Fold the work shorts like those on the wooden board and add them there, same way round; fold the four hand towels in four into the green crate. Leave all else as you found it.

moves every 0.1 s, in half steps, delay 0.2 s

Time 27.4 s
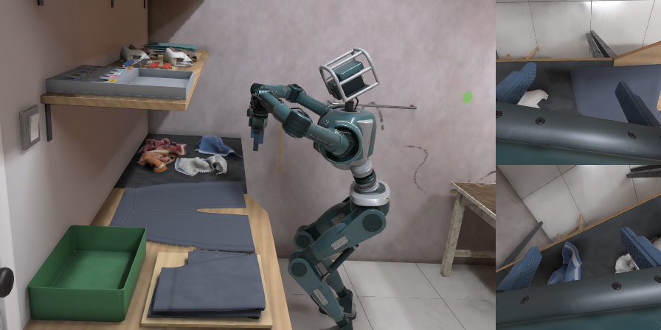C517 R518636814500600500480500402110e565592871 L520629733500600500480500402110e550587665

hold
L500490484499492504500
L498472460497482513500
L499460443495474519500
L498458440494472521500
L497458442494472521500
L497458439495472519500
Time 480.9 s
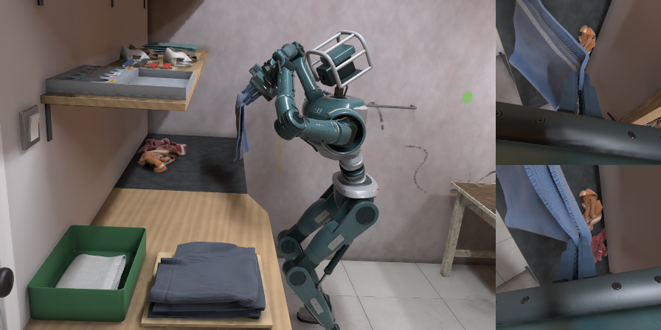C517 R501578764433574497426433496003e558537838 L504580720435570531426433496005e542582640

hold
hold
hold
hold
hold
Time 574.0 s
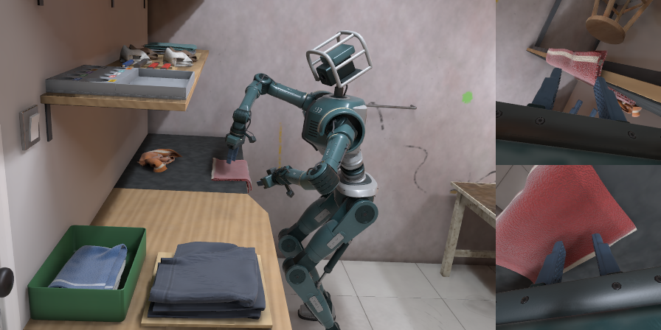C517 R490656758484598509463502407038e521576820 L528669738459541581421528445046e575625625

R475510473511472496500 L489520507532490495500
R475510473509472495500 L488518506533490493504
R475510473511472493503 L489518504533488493500
R475512473511472493500 L488518506532488495500
R475512473509472495500 L488520506532490495500e551558555
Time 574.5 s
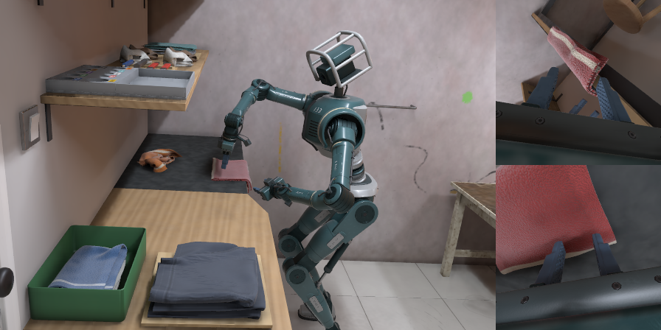C517 R483659751487598515490513401039e519581808 L525675739453517587428549451054e591644632

R476510476511474496500 L489518504531490493500e542548553
R485506486507484498500 L493512502518494496500
R495502493 L497502500506498499500
hold
L500500500
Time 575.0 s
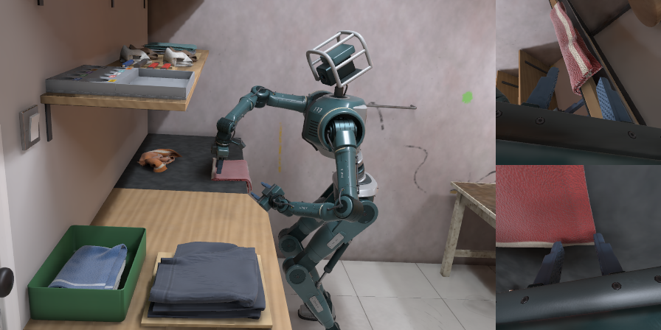C517 R478661745489597521513522403042e519587796 L522679740446497584434564460054e602657644

L499502502499500502505
R498502499 L491502511495500506500
R494506498 L486500522490500510505
R494508495498498499500 L480500525486498512500
R494508495 L480500525486498512500
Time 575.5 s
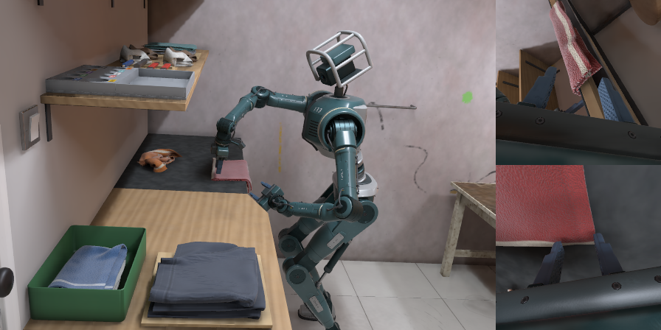C517 R477661744488597521513522403042e519587796 L521679741446497584433562459059e602658645

R495506496 L482502526491500508500
R498506499499500502500 L482502526
R500508500 L481500528
R499508502 L481500528
R500508500 L482500529
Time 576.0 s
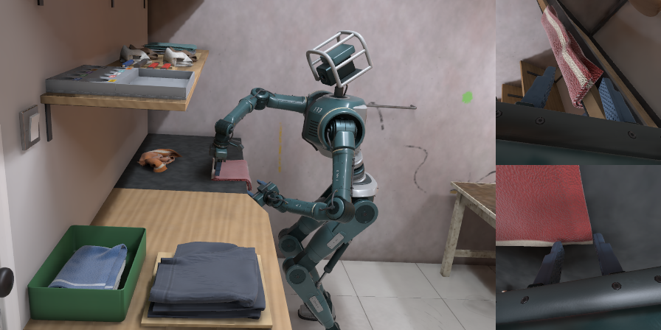C517 R476664743488597520514521403042e519589795 L516679748445500584429552454062e596661649

R500508500 L485498526501500498494
R500508500 L497500513507502495500
R500510500 L510498500511504493493
R500510500 L517496495513504490500
R500510500 L517494495514504488493
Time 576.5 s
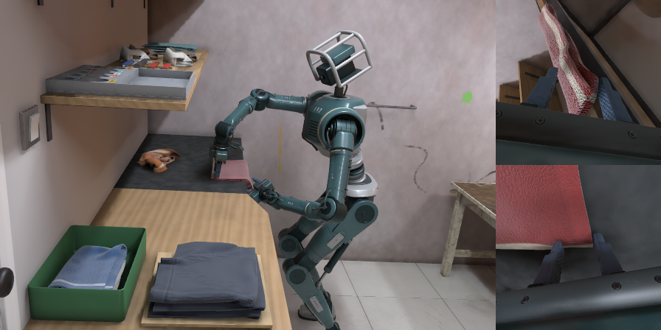C517 R476666744488597519514521403042e518590795 L512679755446499584429555455056e591664654

R500510500 L514494495517506488500
R500508500 L509492495518506486493
R500508500 L507492495518504484500
R500508500 L508492496515504484500
L504494498510502490500
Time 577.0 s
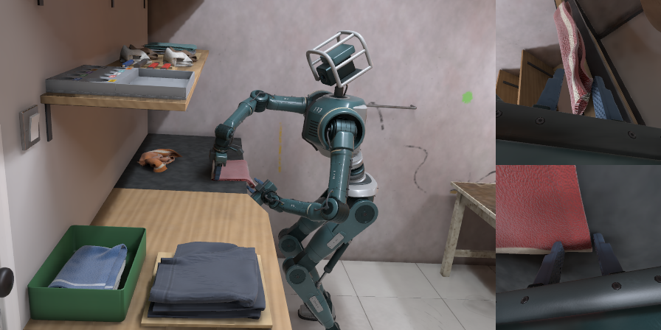C517 R476668744488597519514521403042e518591794 L516678754449492586434568467036e592663652

hold
L500500500
hold
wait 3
R500506500 L500502500500500500497
R500510500 L500502500500500500494
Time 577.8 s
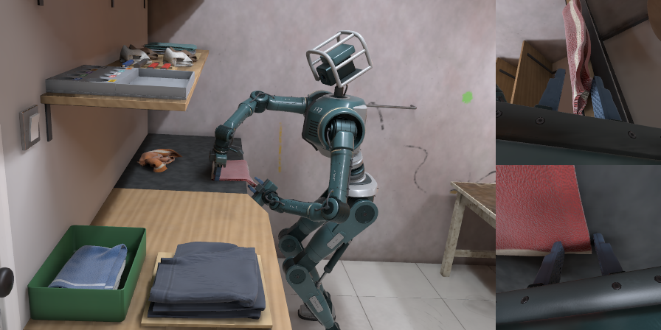C517 R476669743488597519514521403042e518592794 L517676753450489586439575474036e592663652

R500510500 L498502499
R500508500500500500492 L498500499501500498495
R500508503503500500500 L496502499501500496500
R498506509507500501491 L496502499502500494494
R497506513512500501500
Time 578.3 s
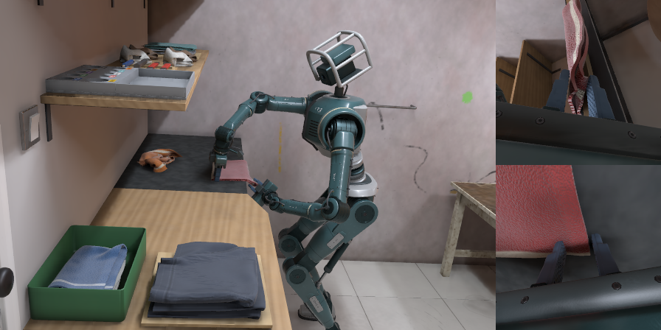C517 R476671743488597519514521403034e518593794 L516677753450489586440576474025e592663652

R497506513512500501492 L498502499502502497497
R498506516 L497502498502502497500
R497504513504500501494 L498502499502500497495
R497504513 L499500502502500497500
R497502510 L497500500502500497500
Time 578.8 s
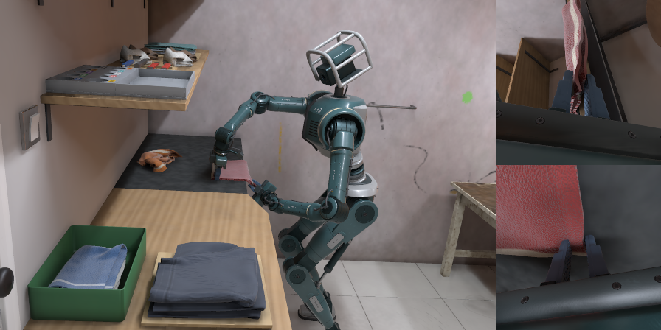C517 R476671745488596525514527405017e519593792 L516677752450489586442578476012e591662651

R498502509
L500500500501500498500
hold
R498502503500500500492 L500500500500500500494
R498502503500500500492 L500500500500500500494
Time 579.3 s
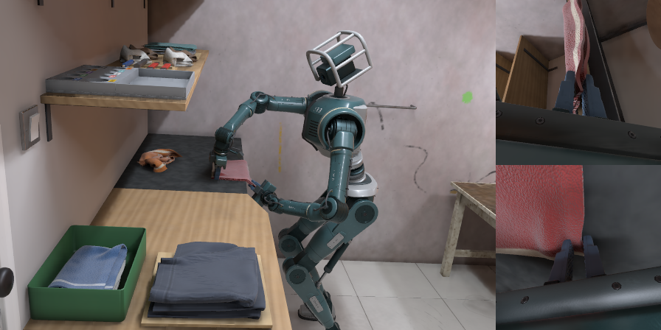C517 R476671746487596526514527405016e519593793 L515677753450489586444580478012e591662651

R499502502500500500494 L500500500500500500494
hold
hold
hold
R502498501498502499500 L504490498492500497500
R502488501498504499500 L507478498485498496500
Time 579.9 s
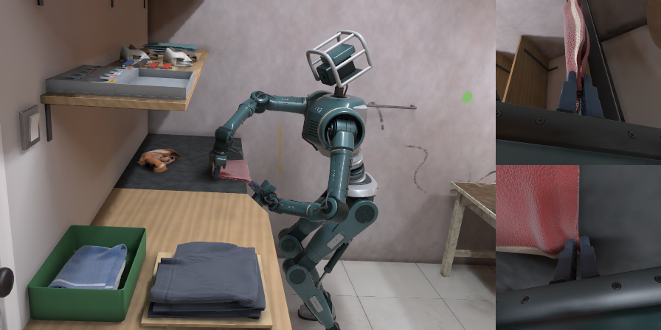C517 R475670746487596526514527405007e519592793 L515677753450489586444580478007e591662651

R503482500496506499500 L508472496482498496500
R502480497494506501490 L508472496482498496500
R500476497496506502500 L507474495484498495500
R501478498497504500500 L507476495485498496500
R500486500 L505484497490498497500
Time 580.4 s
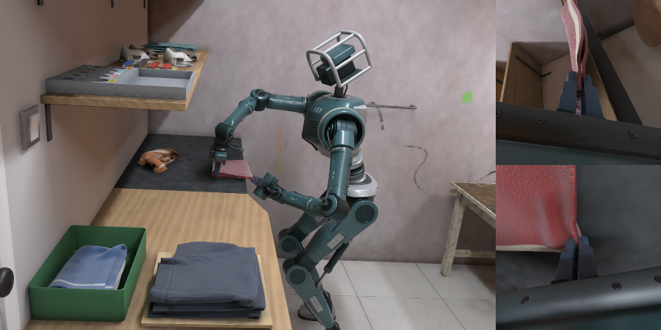C517 R476666746488597523510524404004e518590795 L517671752449502586447578466007e590658645

hold
hold
hold
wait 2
R500490500497504500500 L500488497488498499500
R499482502494508501500 L500476497475496496500
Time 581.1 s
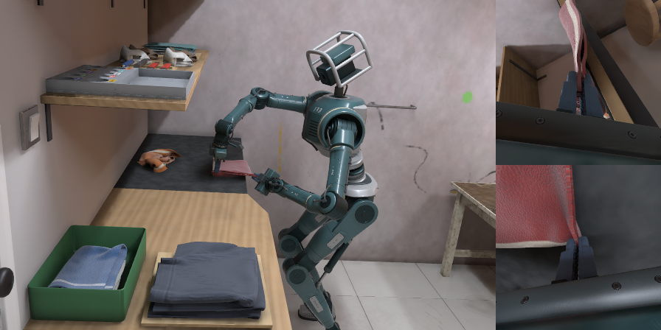C517 R476663746488597522509523403004e518588796 L518668751448509585449577461007e588654642

R500478503494510501500 L501470496472496493500
R500478503494510501500 L501472496472496493500
R500478503494510501500 L501472496472496493500e440458486
R500478503494508501500 L501472496471496492500e438462495
R500478503492508501500e502480514 L501472493471496492500e443468501
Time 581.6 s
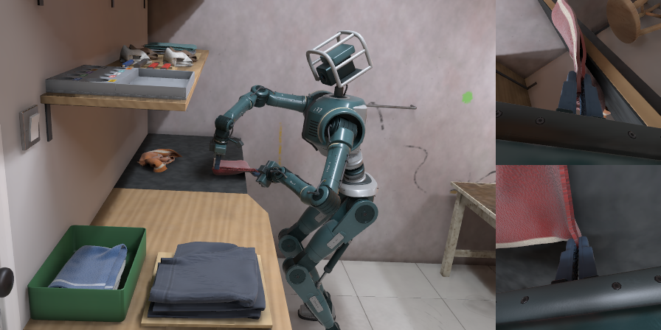C517 R476659747489598519502519402004e518586799 L518663751446526580453570446007e578647638

R500476503492510501500 L502470494472496493500e443472508
R499472504494510501500 L499466492469496494500e436470516
R498470506493510499500 L496464489466496491500
R498466506492512501500 L495462486463494492500
R501466506492512501500 L498460486463494492500
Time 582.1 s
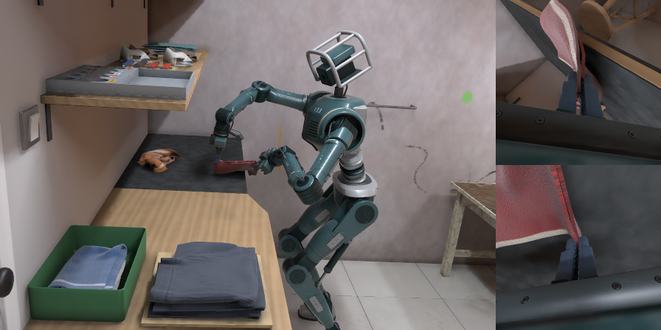C517 R476652747490599514494513401004e519581803 L519655749446550568460555427007e562638638

R501466506492510501500 L498460486463496492500
R499466504492510501500 L497462485463496492500
R498466506492510501500 L495462483466494491500
R497464508494510501500 L496462482468494493500
R498464506494510501500 L496462482468494493500e451438543
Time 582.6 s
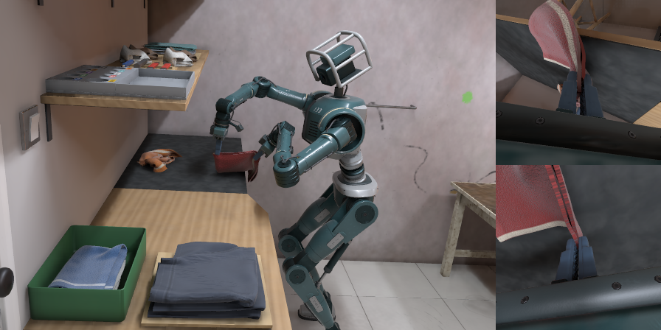C517 R476643749490599507484505401004e520577808 L518644745449573545466530411007e542627649

R498464506493510499500 L497462485468496493500e455426544
R497464508492510501500 L497462485468496493500e463416534
R497464508493512502500 L496462482469498494500e474414530
R504460511493520505500 L495458481477510500500e493420499
R511456519494530508500 L492454478488524503500
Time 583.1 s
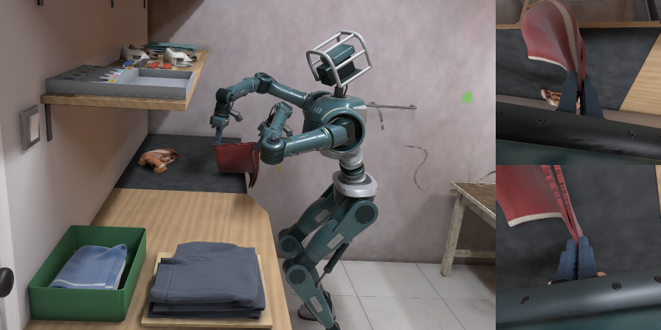C517 R475633751490599501475499403004e521572813 L517633741453586518471505404007e530609660

R513454523494532508500 L491454475493532505500e527448453
R514456524494532508500 L492456478492534507500e527454455
R514454524494534508500 L490454480492534507500
R514454524495534509500 L490454480492532507500
R517458521494532511500 L490456480491530511500
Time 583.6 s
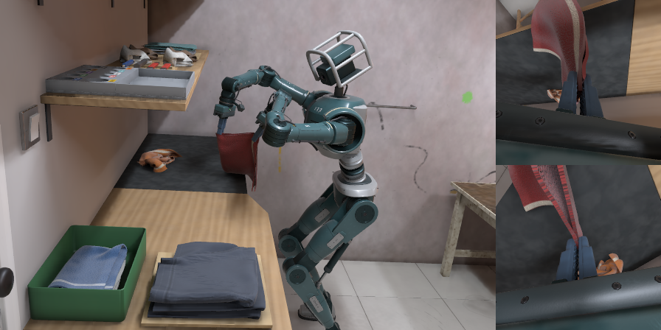C517 R478621756483599498452491413004e525564821 L515621735454587516452491413007e533592653

R520460516492528514500 L491458485490528515500
R523460516489528514500 L491460488490528515500
R523460516489528514500 L491462488489528514500
R523462516490528515500e535468527 L491460488490526515500
R523462516490526515500e536466523 L491460488489526517500
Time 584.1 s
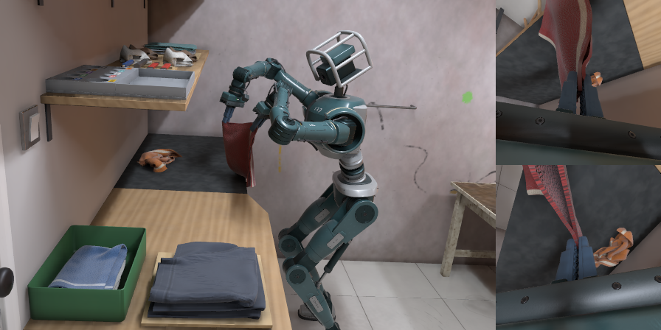C517 R483610761471596498431478431004e532556829 L513610730450584523431478431007e538588647

R525460517490526515500 L491460488489528517500
R525458517489528514500 L490460490490528515500
R526456513488526516500 L489460491488526516500
R525454510485526516500 L487458495484524518500
R527454508484524518500 L487458497482524519500
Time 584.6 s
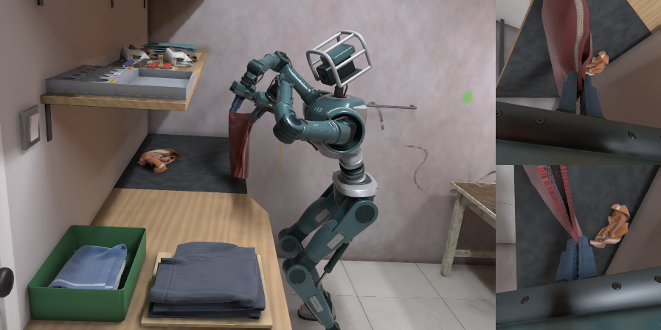C517 R490599765457590498421461453004e542548836 L510599727445578529421461453007e542586642

R527452508484524518500 L487460497482524519500
R528452507484524518500 L487460495484524518500
R528452507482524516500 L487458495484524518500
R527452508482524516500e541476509 L485458496484522518500
R525456507485522516500 L488462499482522516500
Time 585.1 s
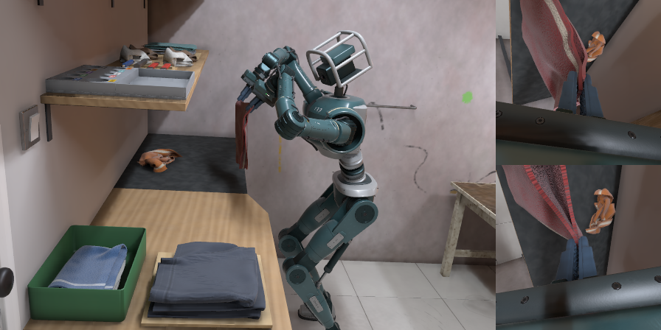C517 R497586768442581496421443479004e551542841 L507588726439573530421443479007e543582642

R516472505490514510500 L493476499489514511500
hold
hold
hold
hold
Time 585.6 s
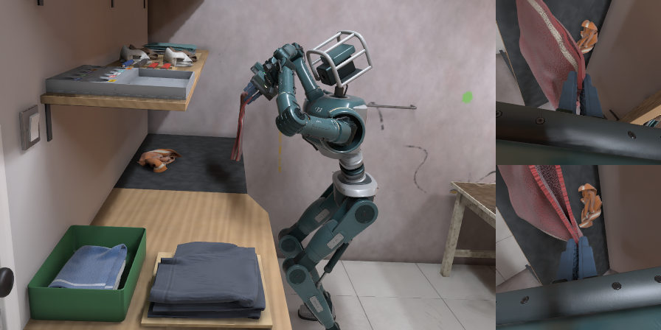C517 R503577769433574497426433497004e558538843 L504580725436570532426433497007e543580643

hold
hold
hold
hold
hold
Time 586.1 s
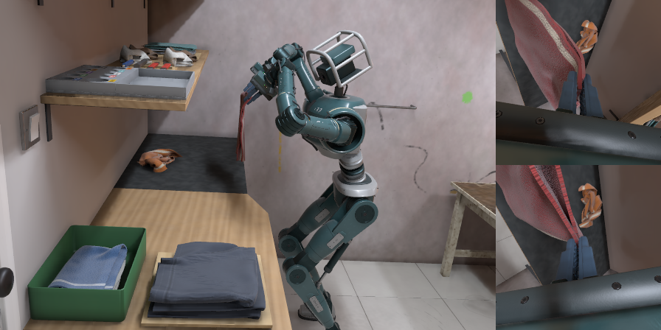C517 R503577769433574497426433497004e558538843 L504580726436570532426433497007e543580643

hold
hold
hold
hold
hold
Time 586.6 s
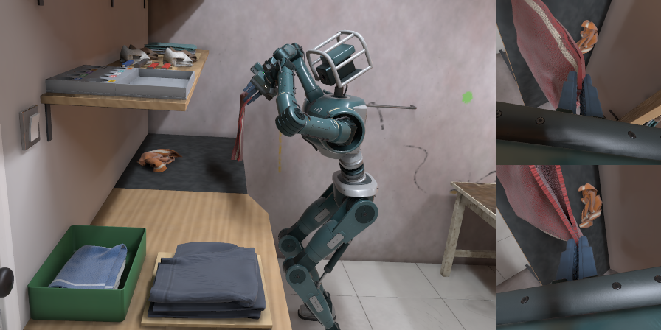C517 R503577769433575497426433497004e558538843 L504580726436570532426433497007e543580643

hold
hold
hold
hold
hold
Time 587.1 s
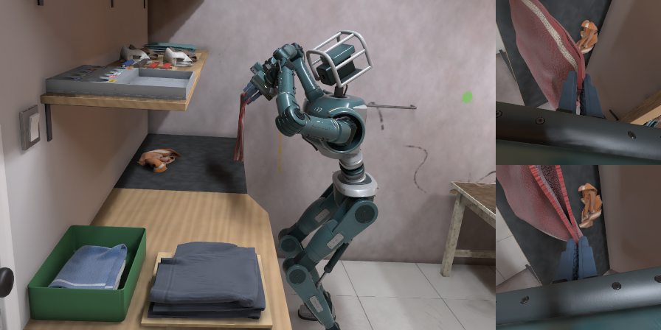C517 R503577769433575497426433497004e558538843 L504580726436570532426433497007e543580643

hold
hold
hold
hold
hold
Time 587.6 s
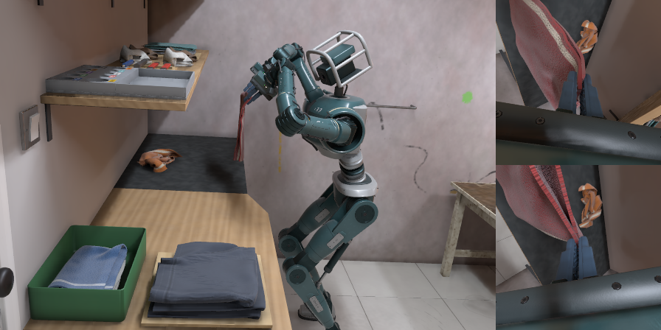C517 R503577769433574497426433497004e558538843 L504580726436570532426433497007e543580643

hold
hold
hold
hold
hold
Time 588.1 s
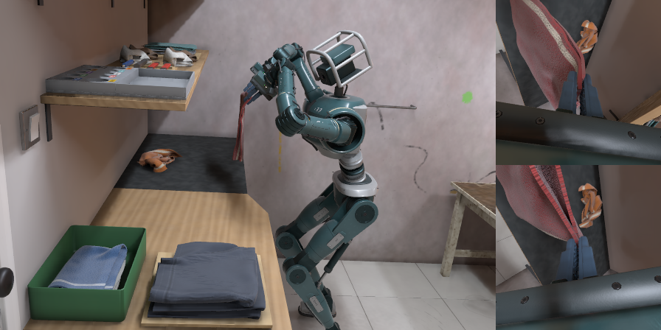C517 R503577769433574497426433497004e558538843 L504580726436570532426433497007e543580643

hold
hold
B500502500
B501505500
B501507500
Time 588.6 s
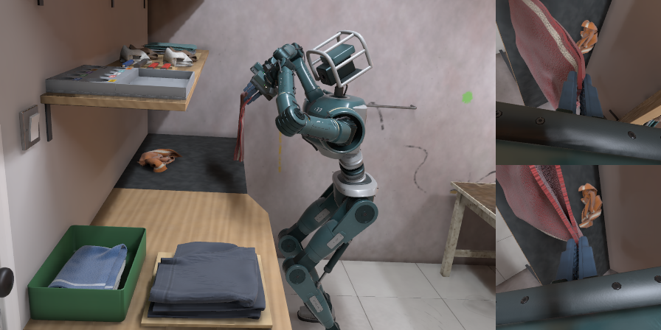C517 R503577769433574497426433497004e558538843 L504580726436570532426433497007e543580643

B501508500
B501509500
B502511500
B502513500
B502514500
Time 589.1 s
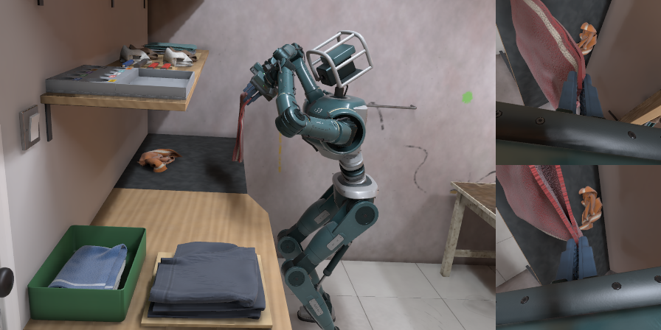C517 R502577765433574497426433497004e558538839 L504580722436570532426433497007e543580639

B502515500
B503517500
B503519500
B503521501
B503522501
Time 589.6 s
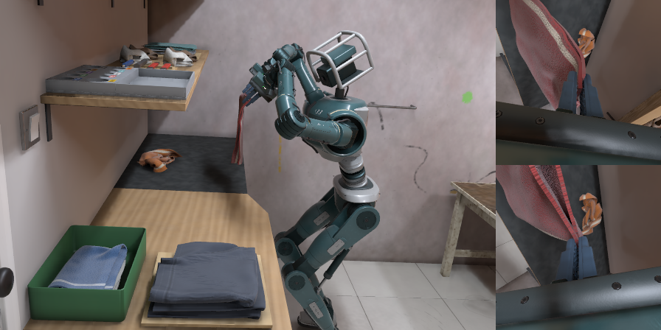C517 R501577757433574497426433497004e557538831 L503580714436570532426433497007e542580631

B504523500
B504524500
B504526500
B504527500
B505528500
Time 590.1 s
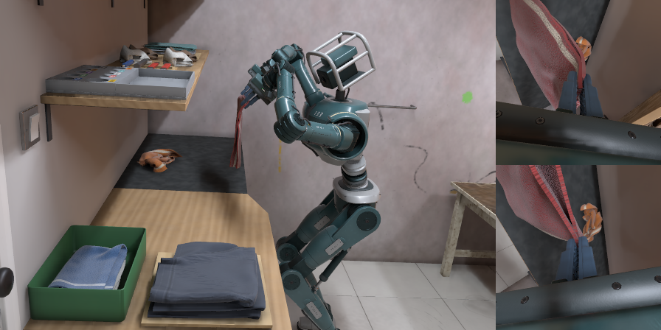C517 R500577745433575497426433497004e555538819 L502580701436570532426433497007e540580619

R500500500 B505530501
B505531501
B505532500
B505533500
B505534500
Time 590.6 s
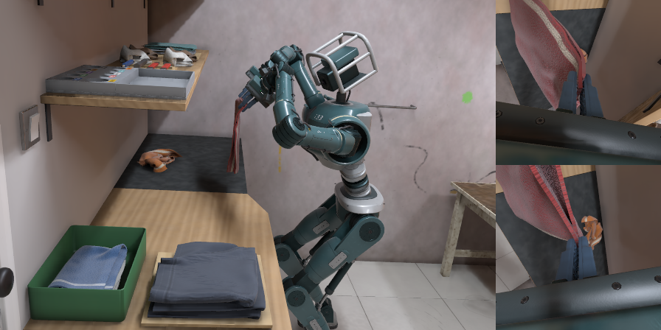C517 R498577729433575497426433497004e553538803 L500580685435570531426433497007e538580603

B505534500
B505535500
B506536501
B506537501
B506538500
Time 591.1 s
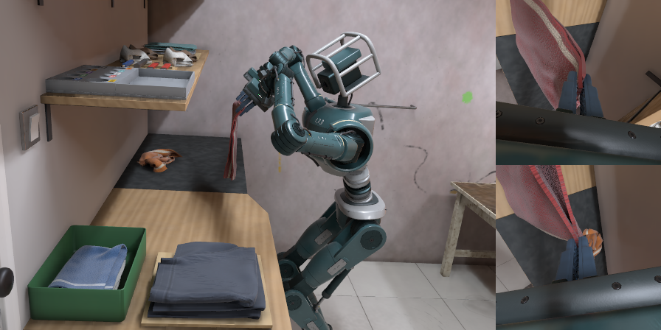C517 R496577710433574497426433497004e551538784 L498580666435570531426433497007e536580584

B506539500
B506539500
B506539501
B506539501
B506540500
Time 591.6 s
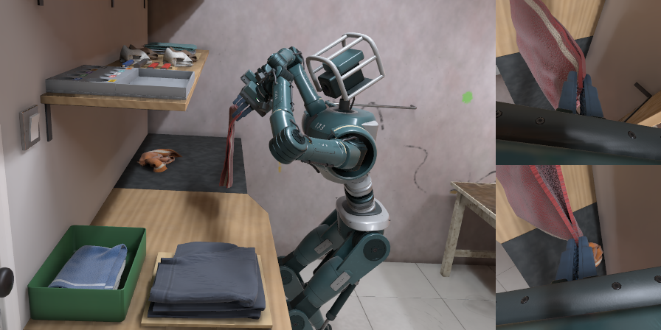C517 R493577689433574497426433497004e549538763 L495580645435570531426433497007e534580563

B506541500
B506541500
B506541501
B506540501
B507540500
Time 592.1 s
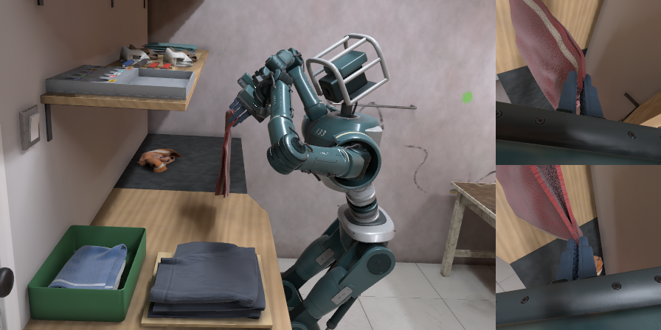C517 R491577666433574497426433497004e546538741 L493580623435570531426433497007e532580540

B507541500
B506541500
B506540501
B506540501
B506540500
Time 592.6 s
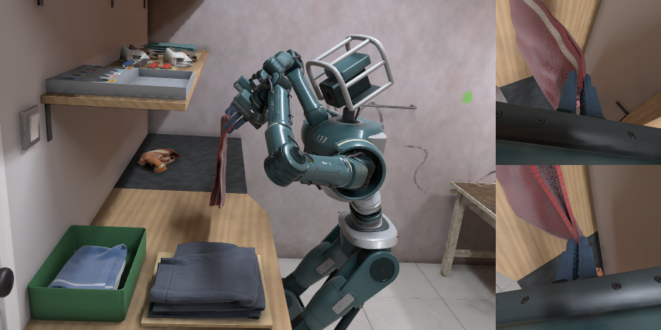C517 R488577643433575496426433497004e543538718 L490580600435570531426433496007e530580518

B506540500
B506539500
B506538500
B506537500
B506537501
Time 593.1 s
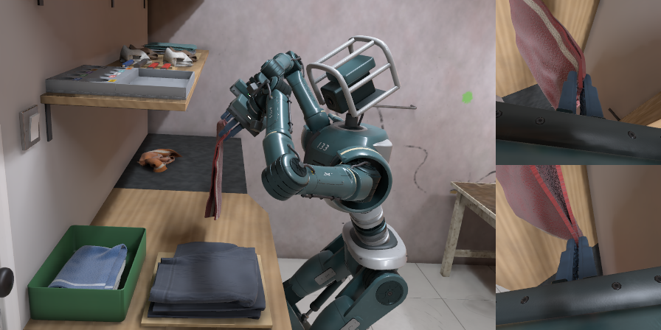C517 R486577621433574496426433496004e541538696 L488580578435570531426433496007e527580496

B506536501
B505535500
B505535500
B505534500
B505533501
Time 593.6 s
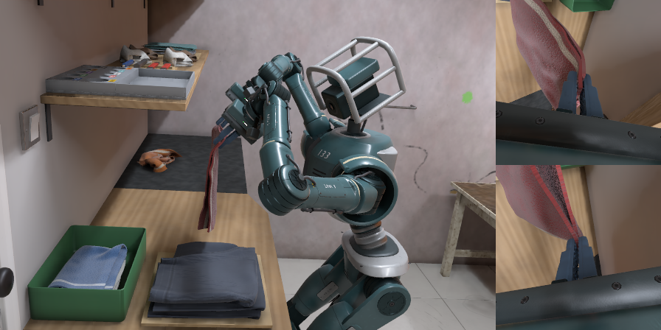C517 R484577601433575496426433496004e539538676 L486580558435570531426433496007e525580476

B505532501
B505530500
B505529500
B504528500
B504527500
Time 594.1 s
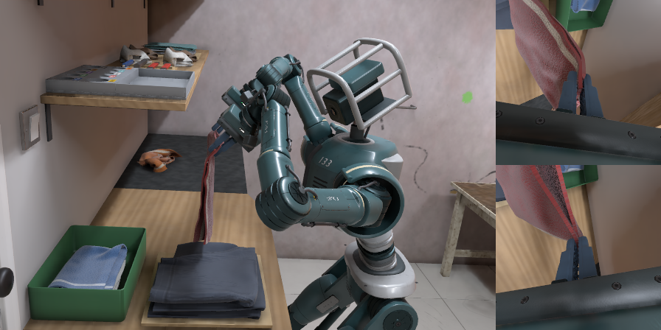C517 R482577583433574496426433496004e537538658 L484580539435570531426433496007e524580457

B504526500
B504525501
B504523501
B503521500
B503520500
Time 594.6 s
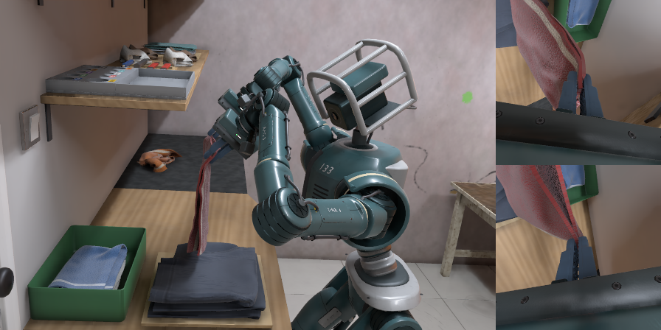C517 R480577568433575496426433496004e535538643 L483580525435570531426433496007e522580443

B503519500
B503517500
B502515500
B502514500
B502513500
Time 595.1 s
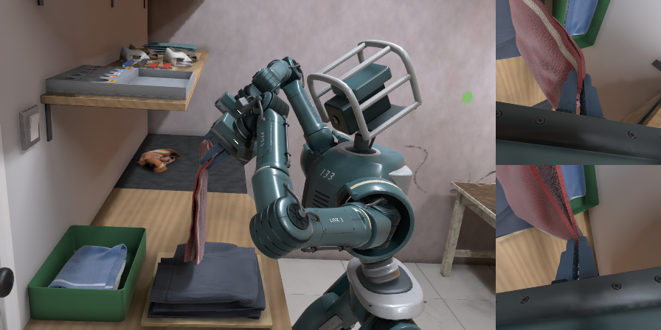C517 R479577557433575496426433496004e534538632 L481580514435570531426433496007e521580432

B502511500
B501509500
B501507500
B501506500
B501504500
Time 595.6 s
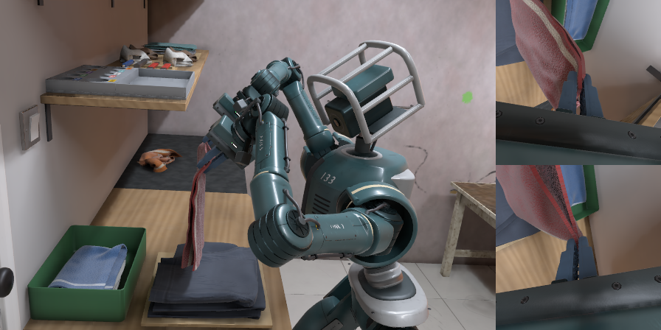C517 R478577551433575496426433496004e533538626 L481580507435570531426433496007e520580425

B500503500
hold
hold
hold
hold
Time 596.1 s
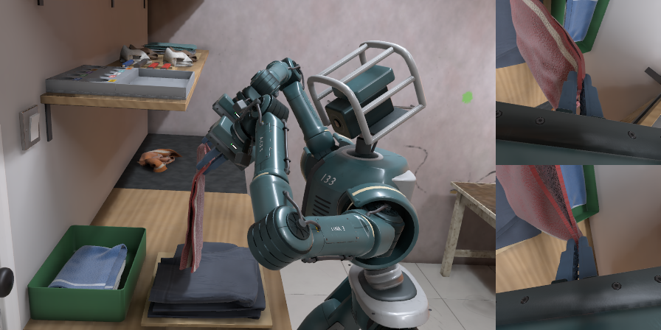C517 R478577549433575496426433496004e533538623 L481580505435570531426433496007e520580423

hold
hold
hold
hold
hold
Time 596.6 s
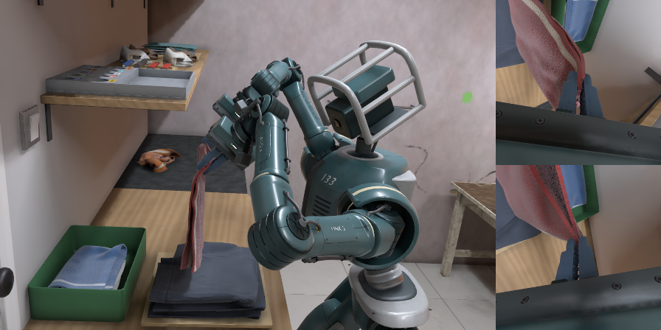C517 R478577549433575496426433496004e533538624 L481580505435570531426433496007e520580423

hold
hold
R488504503499500512500 L488504503499500512500
R474506507499500524500 L475508509497500523500
R470506509499500527500 L469510511498500529500
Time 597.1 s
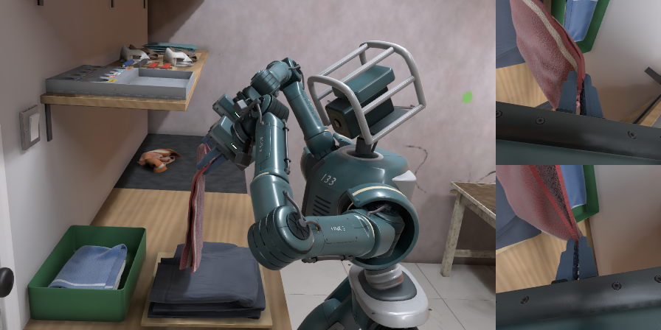C517 R478577549433575496426433496004e533538623 L481580505435570531426433496007e520580423

R471506511499500527500 L470508509498502529500
R473506509498500529500 L471506508499502527500
R469506507498500529500 L468506508499500527500
R459504504498500529500 L461504505498500529500
R448502498499500527500e485504490 L449502501498500529500
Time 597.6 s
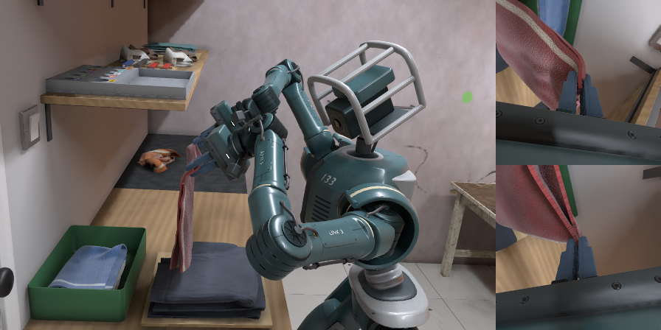C517 R471579551417556496444417497004e533540626 L473582508421553530444417498007e520584422

R444502497499500527500e481504485 L442502496499500527500
R444500497498500529500 L442500496499500527500
R444500497498500529500 L444498497498500529500
R444498497497500526500 L444500497499500527500
R441498494498498522500 L440500496498500522500
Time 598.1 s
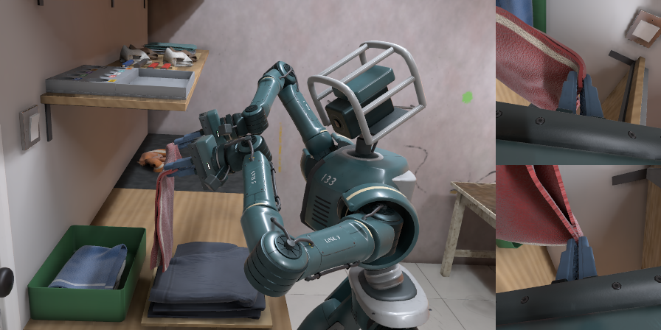C517 R457579551406533495467406498004e528542624 L459583508410531529467406499007e519591421

R435498495499498514500e472516483 L435498495499500514500
R432498495500500510500 L434496497500500510500
R435498495498500509500 L435498495500500510500
R444500497 L445502495e489504511
R456502498500500503500 L456506498e492500507
